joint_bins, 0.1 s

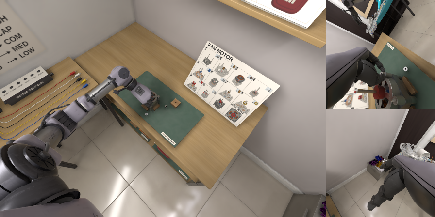R joints -3 7 135 -21 -100 67, 401 -362 246, 31 13 -94, 38 -92 0, 96, tips 15 -12 123, 26 105 124, 5 106 125, -16 106 122, -40 102 103. L joints 4 42 93 89 -80 -101, 447 376 104, 35 -15 -92, 9 99 -13, 0, tips 16 -38 123, 21 -56 125, 5 -45 63, -12 -43 56, -28 -40 51. Torso joints 480. Base. Head 43 63. Camera 205 43 833, 33 31 -89, 68 -73 0

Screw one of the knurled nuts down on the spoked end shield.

128 128 128 128 128 128 255 128 128 128 128 128 128 128 128 128 128 128 128 128 128 128 128 128 128 128 128 128 0 127 130 129 128 125 129 128 128 128 128 128 128 128 128 128 128 128 128 128 128 128
